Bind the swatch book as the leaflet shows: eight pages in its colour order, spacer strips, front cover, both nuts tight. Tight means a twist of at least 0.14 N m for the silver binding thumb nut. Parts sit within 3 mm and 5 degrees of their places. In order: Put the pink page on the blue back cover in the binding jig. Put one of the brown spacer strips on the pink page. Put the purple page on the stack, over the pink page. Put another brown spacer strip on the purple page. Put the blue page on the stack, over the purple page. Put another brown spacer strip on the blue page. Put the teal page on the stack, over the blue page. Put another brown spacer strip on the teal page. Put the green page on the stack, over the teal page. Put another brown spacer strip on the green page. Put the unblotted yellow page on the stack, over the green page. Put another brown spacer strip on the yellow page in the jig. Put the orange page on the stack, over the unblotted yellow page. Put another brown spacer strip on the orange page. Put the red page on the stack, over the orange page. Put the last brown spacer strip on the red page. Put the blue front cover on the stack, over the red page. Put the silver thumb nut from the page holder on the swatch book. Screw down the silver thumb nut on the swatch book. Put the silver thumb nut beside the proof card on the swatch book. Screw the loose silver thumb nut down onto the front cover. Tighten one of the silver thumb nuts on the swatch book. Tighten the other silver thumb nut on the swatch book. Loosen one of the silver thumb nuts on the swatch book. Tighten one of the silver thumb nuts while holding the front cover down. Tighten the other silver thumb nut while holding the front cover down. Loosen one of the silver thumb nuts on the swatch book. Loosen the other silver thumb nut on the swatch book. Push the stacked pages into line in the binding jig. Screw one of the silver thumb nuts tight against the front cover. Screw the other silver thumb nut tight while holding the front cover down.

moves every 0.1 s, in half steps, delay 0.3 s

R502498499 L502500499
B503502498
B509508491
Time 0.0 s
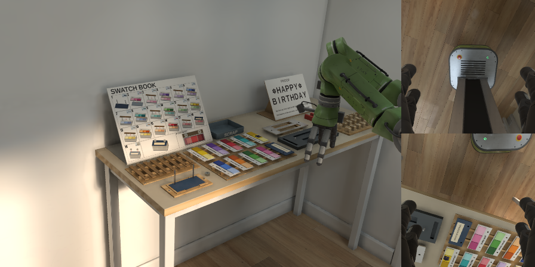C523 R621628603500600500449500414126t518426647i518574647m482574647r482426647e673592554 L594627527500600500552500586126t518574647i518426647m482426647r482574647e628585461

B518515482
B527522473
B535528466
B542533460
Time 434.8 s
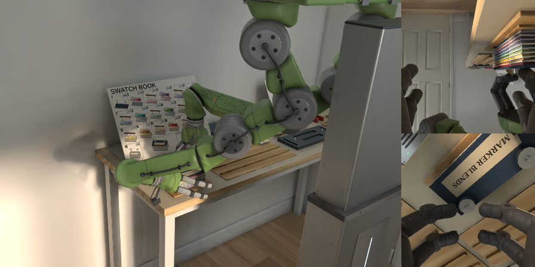C523 R498664570500600507400500497024t519480631i518520631m482519631r482480630e573608550 L497660531570540559437497578126t518572646i518428647m482429647r482571647e522600485

R494506495500442500500
R496502495502456501500
R499500497499470502500 Lt504496501
R500500500499484502500
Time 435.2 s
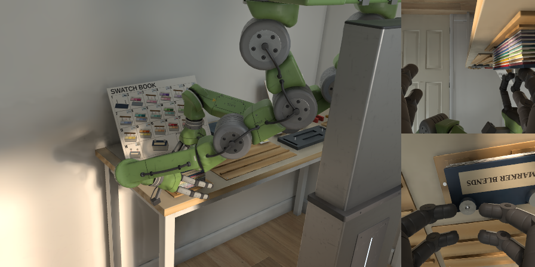C523 R495665569497600506417500444024t519480631i518520631m482519631r482480630e573608550 L497660531570540559437497578126t518572647i518428647m482429647r482571647e522600485

hold
hold
R503498499
hold
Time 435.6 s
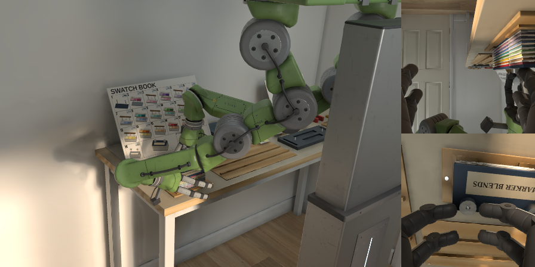C523 R494665569495600505430500429024t519480631i518520631m482519631r482480630e573608550 L497660531570540559437497577126t518572647i518428647m482429647r482571647e522600485

Lt504497500
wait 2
L504494500491508495500
L503486499490514493500
L504486497492506494500
L504488493495496497500
L505492491498494499500
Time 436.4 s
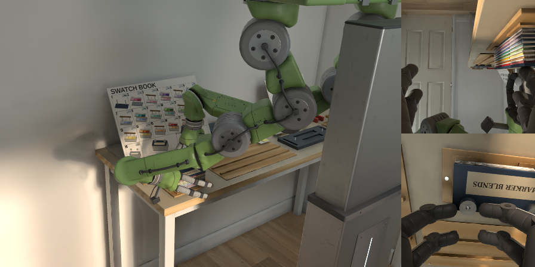C523 R494665569495600505429500429024t519480631i518520631m482519631r482480630e573608550 L498659531573541555440499580126t521572646i518428647m482429647r482571647e521599486

L506494492498494499500t497501500
Lt496502500
L501498498500498500500t497503500
hold
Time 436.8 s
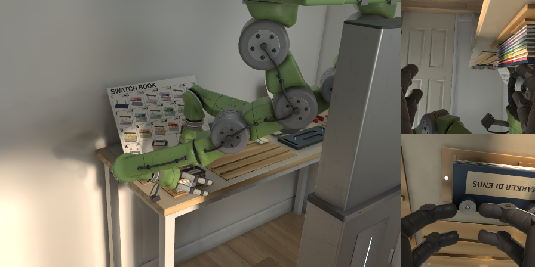C523 R494665569495600505429500429024t519480631i518520631m482519631r482480630e573608550 L498657529573541555438502579125t522569647i518428647m482429647r482571647e521597486

hold
L494498495501494503500
L483498489501492507500
L467498485496498512500
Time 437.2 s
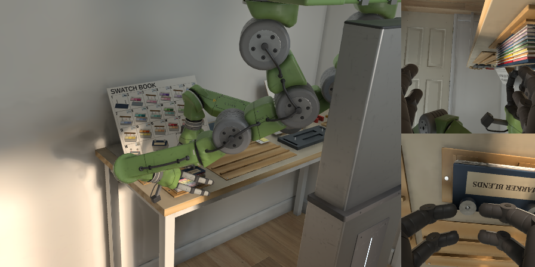C523 R494665569495600505429500429024t519480631i518520631m482519631r482480630e573608550 L498657529572541556437503578126t519572647i518428647m482429647r482571647e522597485

L450500483493506512500
L436504493490508515500
L429510506486508518500
L430514522483504520500
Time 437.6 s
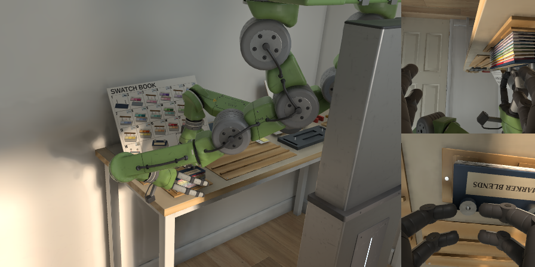C523 R495665568495600505429500429024t519480631i518520631m482519631r482480630e573608550 L492657527568546557435500576126t519572647i518428647m482429647r482571647e521597485

L436516532484502521500
L445514532487500520500
L451512529489500517500
L464510522491500513500
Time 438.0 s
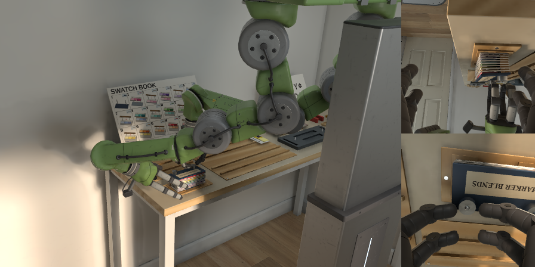C523 R494665569495600505429500429024t519480631i518520631m482519631r482480630e573608550 L476660529564560549439501579126t519572647i518428647m482429647r482571647e510598487

L477506513495500509500
L490502506497498505500
hold
hold
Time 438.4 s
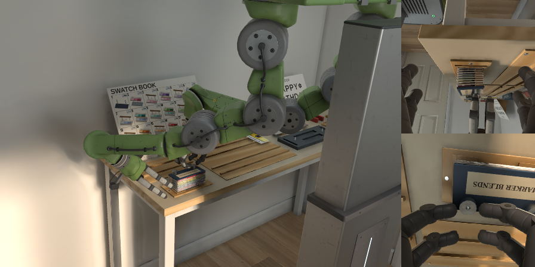C523 R494665569495600505429500429024t519480631i518520631m482519631r482480630e573608550 L466663534558569543440501580126t519572647i518428647m482429647r482571647e503600491

hold
R504494500500512500500
R505490503500524500500
R507492504500538500500
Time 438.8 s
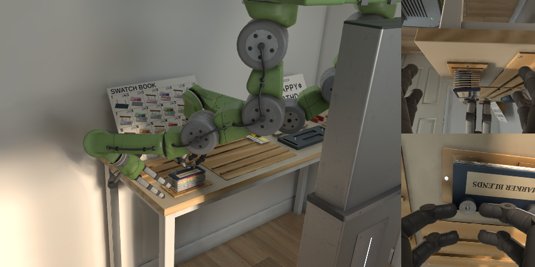C523 R494665569495600505429500429024t519480631i518520631m482519631r482480630e573608550 L465663535557570543440500580126t519572647i518428647m482429647r482571647e503601491

R509496505500552500500
R512504504500566500500
R514510503500574500500
R512510502500568500500
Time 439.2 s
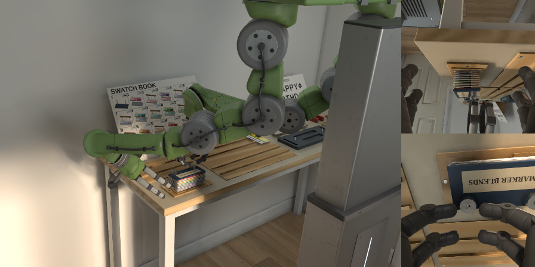C523 R495664569496600506415500447024t519480631i518520631m482519631r482480630e573608550 L465663535557570543440500580126t519572647i518428647m482429647r482571647e503601491

R511506501500556500500
R509504500500544500500
R507500499500530500500
R505498498500516500500
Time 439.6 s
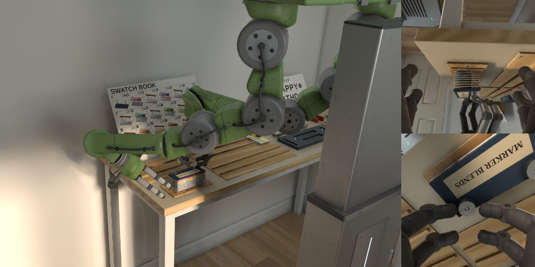C523 R497666570500600507400500495024t519480631i518520631m482519631r482480630e573609550 L465663535557570543440500580126t519572647i518428647m482429647r482571647e503601491

hold
hold
hold
hold
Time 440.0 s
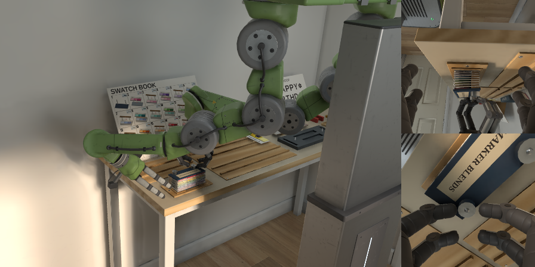C523 R498666570501600507401500514024t519480631i518520631m482519631r482480630e573609550 L465663535557570543440500580126t519572647i518428647m482429647r482571647e503601491

Rt500503500i500497500m500497500r500502500
Rt500505500i500495500m500495500r500505500
Ri500495500m500495500
Rt500501500i500495500m500495500r500505500
Rt500498500i500498500m500495500r500505501
Ri500500499m500495500r500505500
Ri500500499m500495500r500505500
